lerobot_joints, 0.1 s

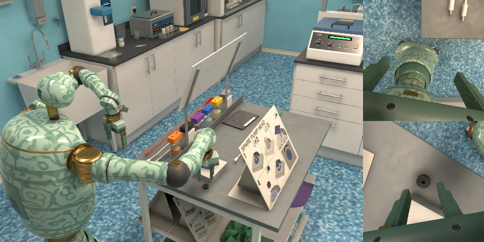R joints 99 61 -94 89 -123 102 -60, 529 -396 61, 0 0 -100, -82 57 -1, 44. L joints 123 12 -96 115 -99 96 -109, 349 -6 169, 0 0 -100, 0 -100 0, 110. Torso joints 272. Base. Camera -363 -1192 1030, 60 63 -49, 71 -71 -4
{"right_j1.pos": 99.0, "right_j2.pos": 61.3, "right_j3.pos": -93.8, "right_j4.pos": 88.9, "right_j5.pos": -122.8, "right_j6.pos": 102.5, "right_j7.pos": -59.8, "right_grip.pos": 40, "left_j1.pos": 123.4, "left_j2.pos": 12.3, "left_j3.pos": -96.1, "left_j4.pos": 115.5, "left_j5.pos": -98.6, "left_j6.pos": 95.5, "left_j7.pos": -108.7, "left_grip.pos": 100, "t1.pos": 272.0, "forward.pos": 0.0, "left.pos": 0.0, "turn_left.pos": 0.0}

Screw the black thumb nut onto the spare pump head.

{"right_j1.pos": 98.5, "right_j2.pos": 61.2, "right_j3.pos": -93.7, "right_j4.pos": 88.7, "right_j5.pos": -122.7, "right_j6.pos": 102.0, "right_j7.pos": -59.5, "right_grip.pos": 40, "left_j1.pos": 123.4, "left_j2.pos": 12.3, "left_j3.pos": -96.1, "left_j4.pos": 115.5, "left_j5.pos": -98.6, "left_j6.pos": 95.5, "left_j7.pos": -108.7, "left_grip.pos": 100, "t1.pos": 272.1, "forward.pos": 0.0, "left.pos": -0.1, "turn_left.pos": 0.0}
